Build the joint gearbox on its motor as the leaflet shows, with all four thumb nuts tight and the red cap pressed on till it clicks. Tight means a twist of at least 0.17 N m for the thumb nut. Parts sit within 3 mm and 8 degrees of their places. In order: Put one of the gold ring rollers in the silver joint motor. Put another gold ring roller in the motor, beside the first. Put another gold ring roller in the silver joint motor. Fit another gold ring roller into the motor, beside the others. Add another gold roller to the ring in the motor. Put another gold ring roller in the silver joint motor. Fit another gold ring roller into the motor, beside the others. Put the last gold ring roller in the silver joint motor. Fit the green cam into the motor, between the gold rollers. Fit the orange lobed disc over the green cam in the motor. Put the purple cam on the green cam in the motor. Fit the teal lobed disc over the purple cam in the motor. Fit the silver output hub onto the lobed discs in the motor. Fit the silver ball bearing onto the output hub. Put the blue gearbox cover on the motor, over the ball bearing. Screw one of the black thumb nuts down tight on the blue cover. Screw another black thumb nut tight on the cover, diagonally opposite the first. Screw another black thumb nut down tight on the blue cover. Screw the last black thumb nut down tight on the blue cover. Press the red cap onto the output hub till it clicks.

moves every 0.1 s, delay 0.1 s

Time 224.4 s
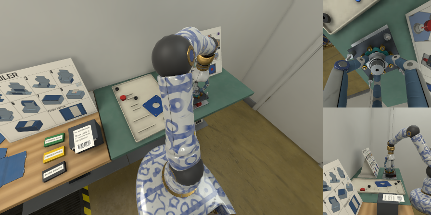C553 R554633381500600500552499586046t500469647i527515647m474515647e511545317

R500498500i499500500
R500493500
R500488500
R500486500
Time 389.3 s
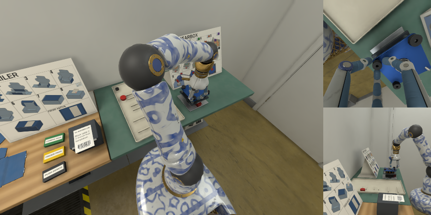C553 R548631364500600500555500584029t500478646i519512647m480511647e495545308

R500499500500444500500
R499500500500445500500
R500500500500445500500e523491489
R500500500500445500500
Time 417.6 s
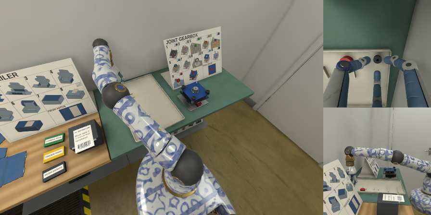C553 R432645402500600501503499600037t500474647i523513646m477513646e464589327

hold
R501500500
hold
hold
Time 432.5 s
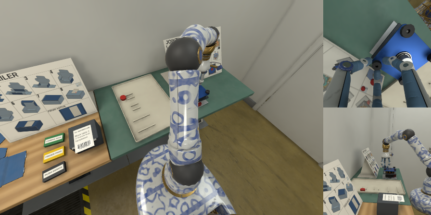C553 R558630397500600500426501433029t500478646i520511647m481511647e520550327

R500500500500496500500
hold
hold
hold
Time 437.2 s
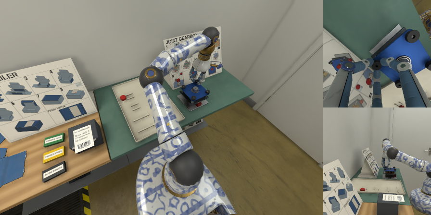C553 R558630397500600501429501430019t500482646i515508647m484509647e495587348

R500499500500487500500t500499500i501500500m499501500
R500500500500478500500t500498500i501501500m499501500
R500500499500464500500t500497500i502501500m498501500
R500499499500451500500i502501500m498501500e501491496
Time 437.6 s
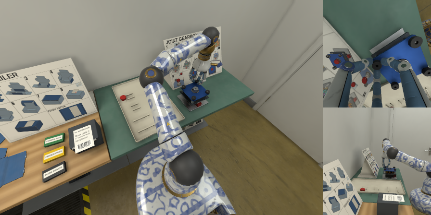C553 R558630397500600501445501417023t500480647i516509647m483509647e495586348

R500499500500446500500t500499500i503501500
R500500500500444500500i502501500m499501500e501489495
R500500500500444500500
R500500500500444500500e502488495
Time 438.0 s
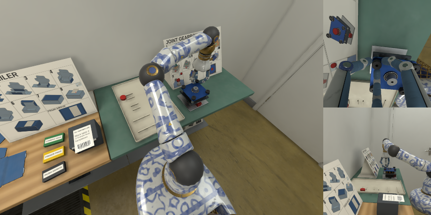C553 R558630397500600500530500405028t500478647i519511647m481511647e496580346

R500499500500445500500
R500499500500445500500e503488494
R500500500500445500500
R500500500500444500500
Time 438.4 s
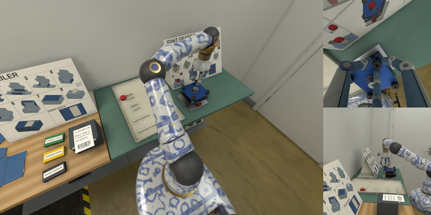C553 R558630397500600500591500459028t500478647i519511647m481511647e497574343

R500499500500445500500e504486492
R500499500500444500500
R500500500500444500500e506487493
R500500499500445500500
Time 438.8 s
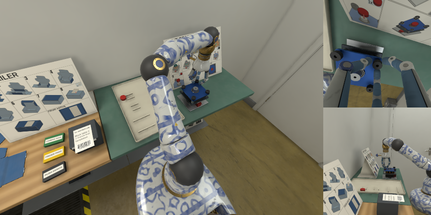C553 R558630397500600500591500541028t500478647i519511647m481511647e500568340

R499500500500444500500e508487492
R500499500500445501500
R500499500500445501500e509488493
R500499500500444500500
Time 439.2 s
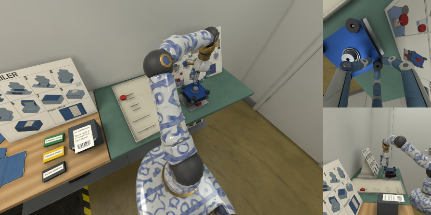C553 R558630396500600500530500596028t500478647i519511647m481511647e504562336

R500500500500445500500
R500499500500444500500e511489492
R500499500500445500500
R499500500500445500500
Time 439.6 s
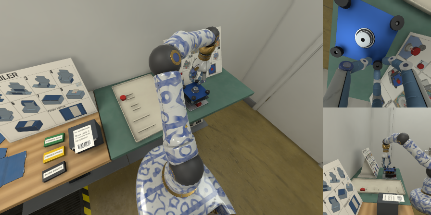C553 R558630396500600500457500590028t500478647i519511647m481511647e508558334

R500500500500445500500e511490493
R500499500500445500500
R500499500500445500500e511493494
R501500500501444500500
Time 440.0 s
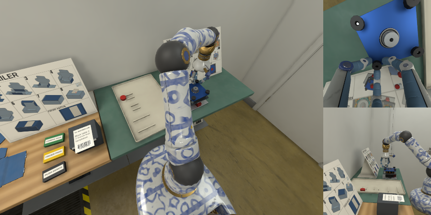C553 R558630397500600500404500529028t500478647i519511647m481511647e513554330

R500500500500445500500
R500499499500447500500e510494495
R500500500500459500500
R500500500500472500500
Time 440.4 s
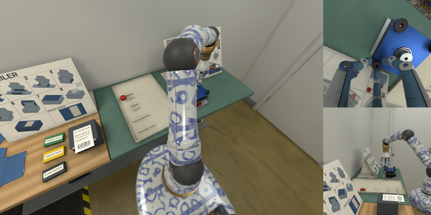C553 R558630397500600500418500442028t500478647i519511647m481511647e519551328

R500499500500486500500
R500499499500496500500
R500500500
hold
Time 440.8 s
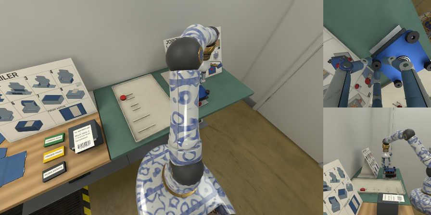C553 R558630397501600500431500428028t500478647i519511647m481511647e520550327

hold
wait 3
R500500500500503500500t500505500i495497500m505497500
R500500500500507500500
R500500500500513500500t500505500i495497500m505497500
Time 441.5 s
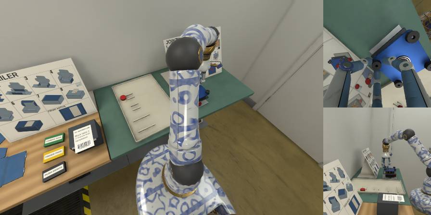C553 R558630397501600500428500430024t500480647i517510647m483510647e519551327

R500500499500522500500t500500499m501499500
R500500499500536500500t500504498i495498497m505496497
R500500500500549500500t500508496i491496495m510494494
R500500500500555500500t500511496i489495494m513491493
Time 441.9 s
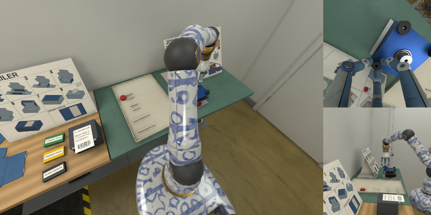C553 R558630396500600500409500458021t500481647i515508647m484510648e518551328

R500500500500555500500i490495495m512491493
R500499500500556500500t500509496e487508507
R500499500500555500500m510490494
R500500499500555500500
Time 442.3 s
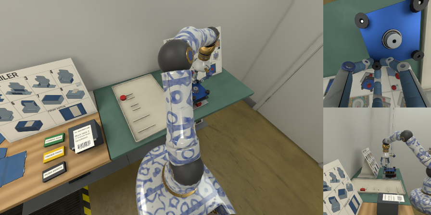C553 R558630397500600500412500548018t500482646i514508646m485510647e512555331

R501500499500556500500e487511508
R501499499500556500500
R500499499500556500500
R501500499500556500500m511489493e488512509
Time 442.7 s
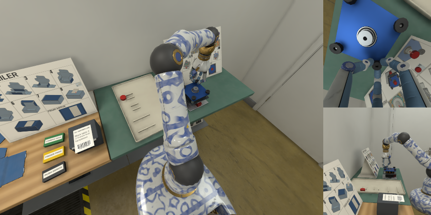C553 R558630397500600501479499598018t500483646i514508646m485510647e507559334

R501499499499555500500
R500499499499555500500e490514509
R500499498500555500500
R500499498500556500500i489495495m510488494e490514508
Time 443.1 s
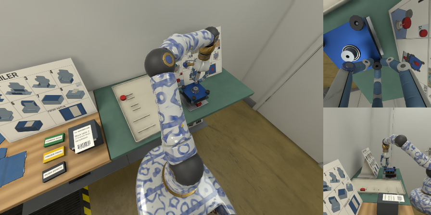C553 R558630397501600500558499581018t500483646i515508646m485510647e502565337

R500500498500556500500
R500500499500556500500
R500499499500556500500e493515508
R500499499500556500500
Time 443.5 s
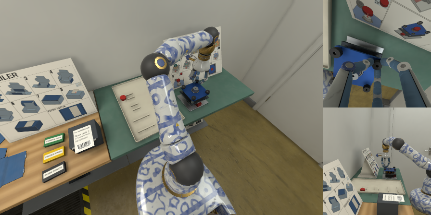C553 R558630397501600501598499521018t500483646i515508647m486509647e499569340

R500500498500556500500e494515507
R500500498500556501500t500508497i488496494
R499499499500555501500e496514507
R499499499500555500500
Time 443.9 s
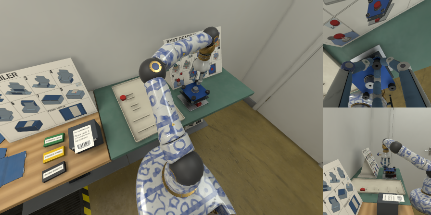C553 R558630397500600501573500432018t500482647i515508646m486509647e496577344

R499500499500555500500e496514506
R499500500500555500500
R499500500500556500500e499513506
R500500500500556500500
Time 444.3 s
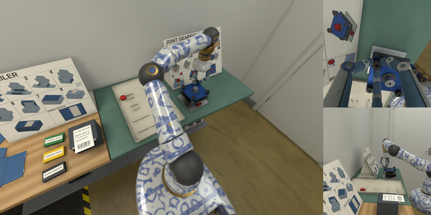C553 R558630397501600501498501400018t500482647i514508646m485508647e495583347

R500499500500553501500e500511505
R500499500500542501500
R500500500499528500500
R500500500500515500500
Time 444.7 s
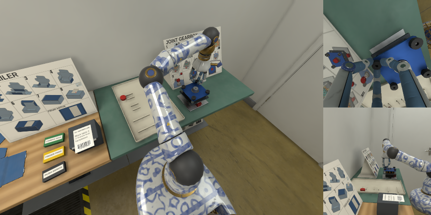C553 R558630397500600501434501424018t500482647i514508646m485508647e495586348

Rt500508496i492497496m508491494
R500499500500500500500t500507497i494498497m507492495
hold
Rt500505498i495498498m505494497
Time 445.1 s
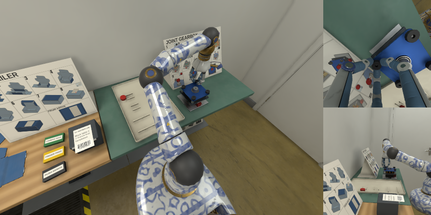C553 R558630397500600501428501430019t500482647i514508646m485508647e495586348

R500499500500497500500t500502499i498499499m502498499
R500499500500493500500t500499500i501500500m499500500
R500500500500486500500t500499500i501501500m499500500
R500500500500478500500t500498500i501501500m499501500e500498499
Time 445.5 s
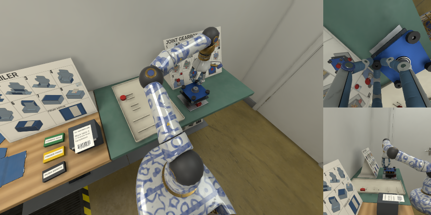C553 R558630397500600501434501425022t500480647i515509646m483509647e495585348

R500500500500464500500t500498500i502501500m498501500
R500500500500451500500t500497500i503501500e501491496
R500499500500445500500t500499500
R500499500500445500500m498501500e501489495
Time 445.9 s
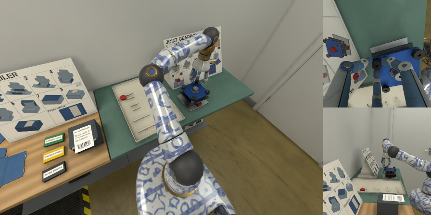C553 R558630397500600501478501402026t500478647i517510646m482510647e495583347

R500499499500444500500m499501499
R500500499500444500500e502488494
R500500500500444500500
R500499501500444500500e503487494
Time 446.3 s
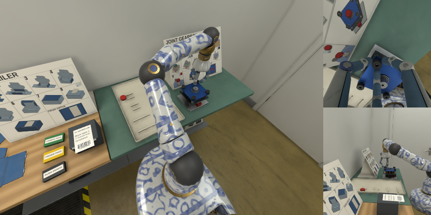C553 R558630396500600500567500425028t500478647i519511647m481511646e497576344

R500499500501444500500i501501500
R500500500501445500500
R500500499500445500500e505488493
R500499500500444500500
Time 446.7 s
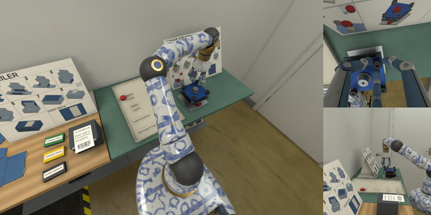C553 R558630397500600501600500500029t500478647i519511647m480511646e499570341

R500499500500445500500
R501499500500444500500e508487493
R500500500500445500500
R500500500500444500500
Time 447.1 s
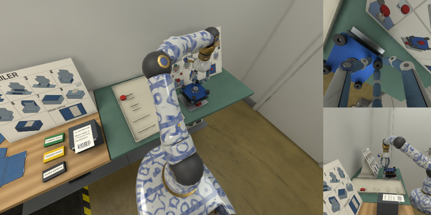C553 R558630396500600500566500575029t500478647i520512647m480511646e502564337

R500499500500444500500e509488492
R500499500500444500500
R500500500500445500500
R501499499500445500500e510489492
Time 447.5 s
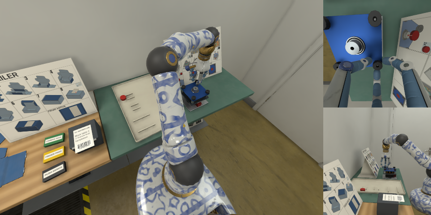C553 R558630396500600500488500599029t500478647i520512647m480511646e508559334

R500499500500444500500
R499500500500445500500
R500500500501445500500e511492493
R500499500501445500500
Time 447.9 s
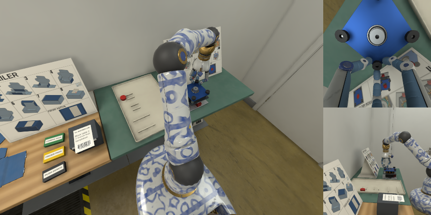C553 R558630396500600500417500556029t500478647i520512647m480511646e512554331

R500500500500445500500
R500499500500445500500
R500499500500444500500e510494495
R500500500500447500500
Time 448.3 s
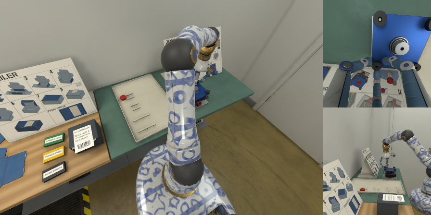C553 R558630396500600500401500486029t500478647i520512647m480511646e517552328

R500500500500459500500
R500499500501472500500
R500500500500486500500
R500500500500496500500
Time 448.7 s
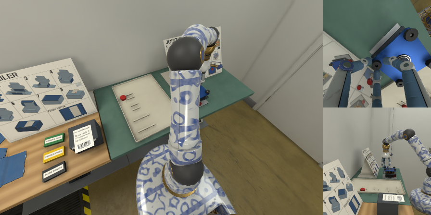C553 R558630397500600501430501428029t500478647i520512647m480511646e521550327

hold
hold
R500500500500500500500
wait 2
R500499500500503500500t500504500i498498500m502499500
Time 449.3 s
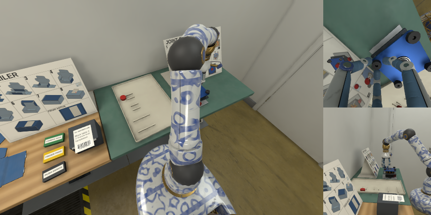C553 R558630397500600500431500427029t500478647i520512647m480511646e521550327

R500499500500507500500t500506500i496497500m504498500
R500500500500514500500t500506500m504498500
R500500500500522500500t500500499i496498500m504498500e493503503
R500500500500536500500i495498500m504498500
